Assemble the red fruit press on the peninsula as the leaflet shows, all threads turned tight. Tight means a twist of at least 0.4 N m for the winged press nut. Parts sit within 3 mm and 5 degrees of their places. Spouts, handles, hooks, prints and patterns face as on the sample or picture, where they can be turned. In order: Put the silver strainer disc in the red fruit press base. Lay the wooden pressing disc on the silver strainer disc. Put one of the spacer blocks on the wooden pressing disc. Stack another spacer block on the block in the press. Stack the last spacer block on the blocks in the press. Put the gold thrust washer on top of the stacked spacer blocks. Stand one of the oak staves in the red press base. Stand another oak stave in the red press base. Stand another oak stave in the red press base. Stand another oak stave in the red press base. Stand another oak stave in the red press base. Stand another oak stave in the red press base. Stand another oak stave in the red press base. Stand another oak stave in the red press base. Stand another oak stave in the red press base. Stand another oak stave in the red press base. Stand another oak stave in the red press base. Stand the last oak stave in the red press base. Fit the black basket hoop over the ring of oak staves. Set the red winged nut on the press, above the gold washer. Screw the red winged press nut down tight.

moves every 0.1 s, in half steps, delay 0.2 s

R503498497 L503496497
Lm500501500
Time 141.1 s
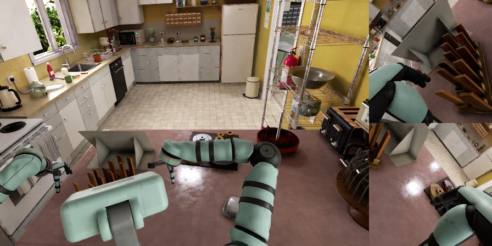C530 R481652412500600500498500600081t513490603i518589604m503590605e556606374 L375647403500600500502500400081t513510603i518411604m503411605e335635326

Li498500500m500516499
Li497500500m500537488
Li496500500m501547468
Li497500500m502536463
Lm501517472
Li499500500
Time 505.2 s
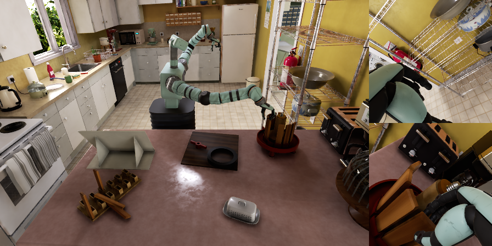C530 R621667542503600500596498472021t513523604i520556605m505556605e527639564 L568605759500600500402500480039t513496605i513425605m505464562e509604804

R496456504500498500500
R491440508500488500500
R486432514500480500500
R480442519500472500500
R477456522499466501500
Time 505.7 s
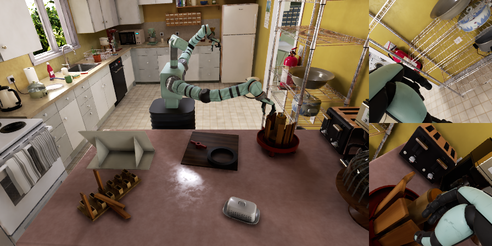C530 R619655543502600501598498480021t513523604i520556605m505556605e527633564 L568605759500600500402500480039t513496605i513425605m505464562e509604804

R477460525499462501500
R477462525501462501500
R477464522501464501500
R478464524500464500500
R480470522500470500500
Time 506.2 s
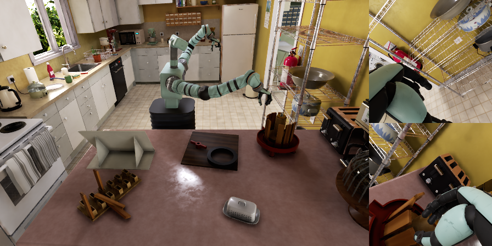C530 R614643549501600501599499514021t513523604i520556605m505556605e526629563 L568605758500600500402500480039t513496605i513425605m505464562e509604804

R483476517501478501500
R488486508501486501500
hold
R499502501500500500500
hold
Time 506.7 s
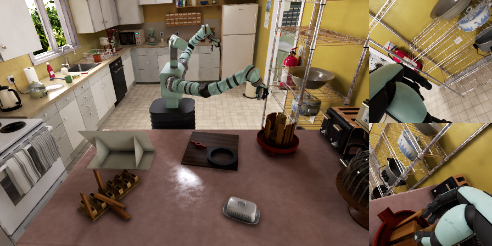C530 R611637553501600501595499532021t513523604i520556605m505556605e527626564 L568605759500600500402500480039t513496605i513425605m505464562e509604804

hold
B497500500
B492500500
B486500500
B480500499
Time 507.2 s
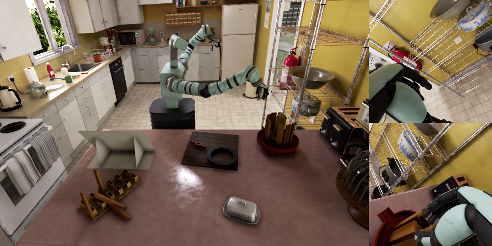C530 R610638553500600501595499532021t513523604i520556605m505556605e526626565 L568605759499600500402499480039t513496605i513425605m505464562e507604804

B475500499
B470500499
B464500499
B459500499
B455500499
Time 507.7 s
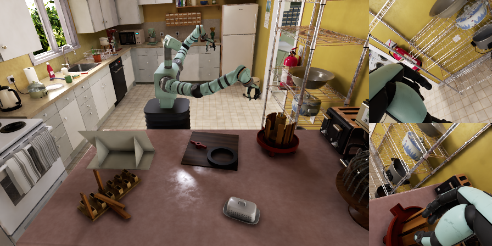C530 R594638554501600501595499532021t513523604i520556605m505556605e510626566 L552605760500600500402500480039t513496605i513425605m505464562e492604805

B451500499
B447500499
B443501499
B439501499
R494500503 B436500498
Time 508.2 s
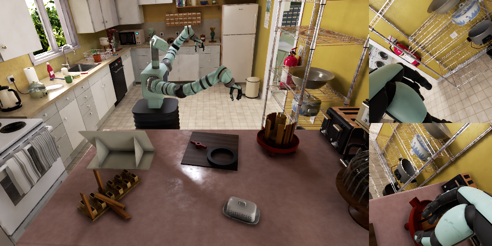C530 R566638556501600501595499531021t513523604i520556605m505556605e482626569 L525605762500600500402500481039t513496605i513425605m505464562e465604808

B434500498
B432500498
B430500499
B428500499
B428500498
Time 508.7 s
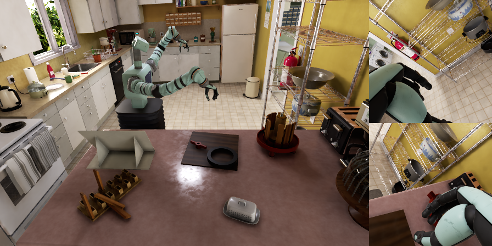C530 R528637560501600501595499531021t513523604i520556605m505556605e445626572 L488605766500600500402500481039t513496605i513425605m505464562e429604812

B428500498
B428500498
B428500498
B429500498
B430500498
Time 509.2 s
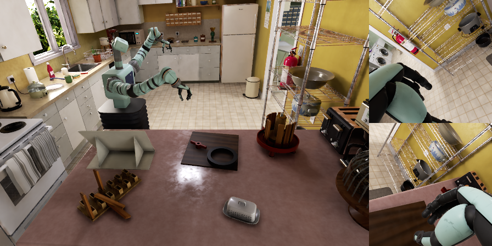C530 R485636565501600500595499530021t513523604i520556605m505556605e404626577 L447605772500600500402500482039t513496605i513425605m505464562e391603816

B433500498
B435500498
B438501498
R519498493 B441501498
R509494489 B444501498
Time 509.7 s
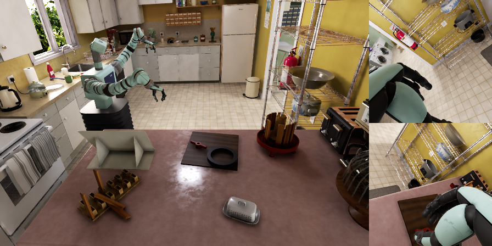C530 R448638568500600501596499529021t513523604i520556605m505556605e370624585 L413605773499600500402499482039t513496605i513425605m505464562e358604819

B447500498
R509502483501502499500 B452499499
B457499499
B461500499
R519504488500500500500 B466500499
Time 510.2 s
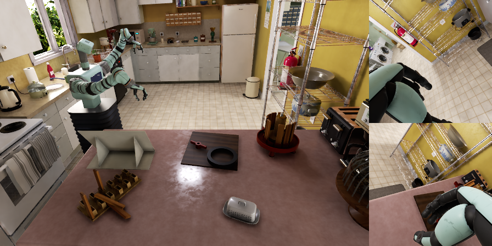C530 R419637571502600501596498528021t513523604i520556605m505556605e342624589 L383604777500600500401500483039t513496605i513425605m505464562e331603822

R512498489 B472500499
B478500500
B484501501
R492494494 B488501500
R490492512 B493501500
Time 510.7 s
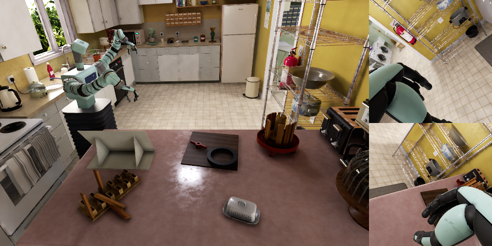C530 R407638570501600501596498528021t513523604i520556605m505556605e325625588 L371605777500600500401500483039t513496605i513425605m505464562e314603825

R490492518499498501500 B498499500
B500493500
B500485500
B501477501
B501469501
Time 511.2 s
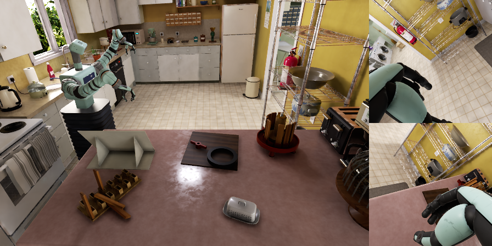C530 R404637571500600500596500529021t513523604i520556605m505556605e321626583 L369606778500600499401499483039t513496605i513425605m505464562e311603822

B501462500
R493498496501500499500 B501456500
B502450500
B502445501
B502440501
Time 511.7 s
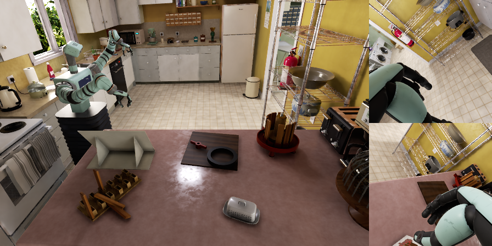C530 R401638547501600501596499529021t513523604i520556605m505556605e319626561 L365605754500600500401500483039t513496605i513425605m505464562e309603801

B502437501
B503434501
R493496496 B503431501
B502430501
B502430501
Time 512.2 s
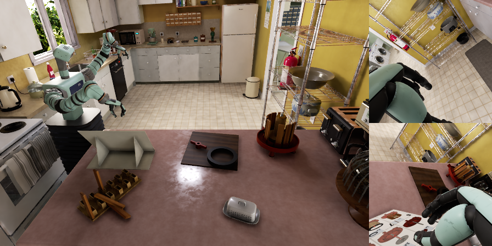C530 R399638512501600501596499529021t513523604i520556605m505556605e316626526 L363605719500600500402500483039t513496605i513425605m505464562e305603766

B502432501
B502433501
B501436501
B501439501
B502444501
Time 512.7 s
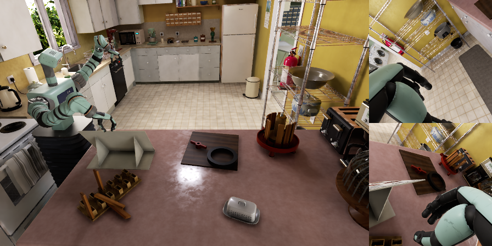C530 R396638475501600501596499530021t513523604i520556605m505556605e313626489 L359605681500600500402500482039t513496605i513425605m505464562e301603728

B502448501
B501454501
B501461500
B501468500
B501475500
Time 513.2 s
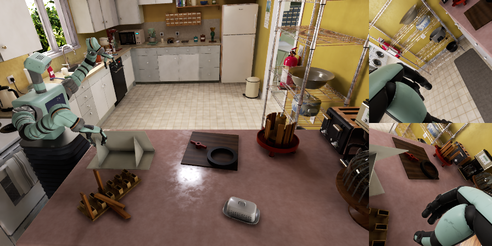C530 R394638447501600501595499530021t513523604i520556605m505556605e311626462 L356605654500600500402500482039t513496605i513425605m505464562e298603701

B501483501
B500491500
hold
hold
hold
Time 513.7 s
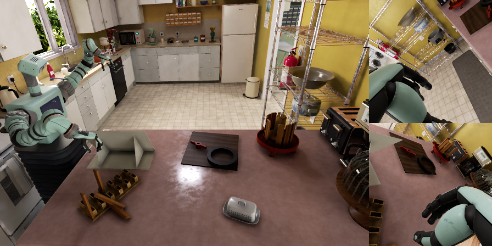C530 R393638439501600501595499530021t513523604i520556605m505556605e310626453 L355605646500600500402500482039t513496605i513425605m505464562e297603693

hold
hold
hold
hold
hold
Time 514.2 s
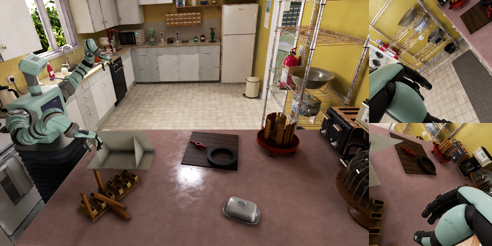C530 R393638440501600501595499530021t513523604i520556605m505556605e310626454 L355605646500600500402500482039t513496605i513425605m505464562e297603693

hold
R493510507500492500500
R488526508500484500500
R484540510500476500500
R480550511500470500500
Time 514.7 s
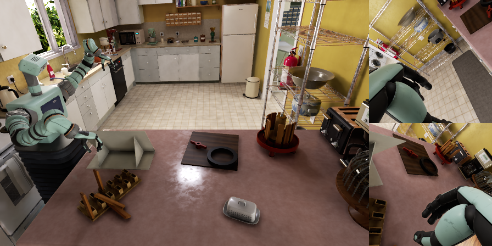C530 R392641441501600501594499535021t513523604i520556605m505556605e309628453 L355605647500600500402500482039t513496605i513425605m505464562e297603693

R480554511500468500500
R480554514500468500500
R478552515500468500500
R478552515500468500500
R477552516500468500500
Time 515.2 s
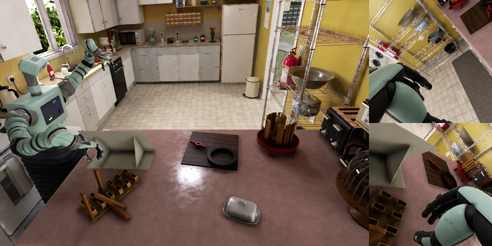C530 R387656444501600500579499561021t513523604i520556605m505556605e306638450 L355605646500600500402500482039t513496605i513425605m505464562e297603693

R477548516500470503500
R477536516501476501500
R478524515500482500500
R486512508500490500500
R494502503500496500500
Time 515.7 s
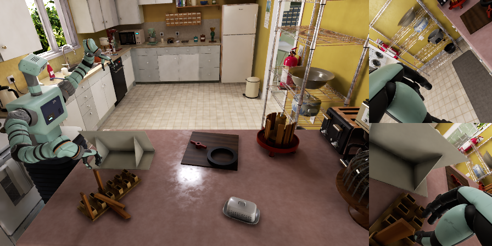C530 R382668448500600501561499579021t513523604i520556605m505556605e304646449 L355605647500600500402500482039t513496605i513425605m505464562e297603693

hold
hold
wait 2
R499492501
hold
hold
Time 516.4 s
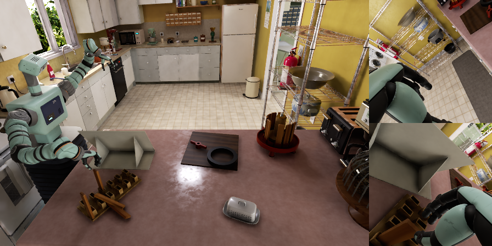C530 R381669448500600501560499580021t513523604i520556605m505556605e304646449 L355605647500600500402500482039t513496605i513425605m505464562e297603693

hold
R496510504
R496524507
R498532507
R498534507499498501500
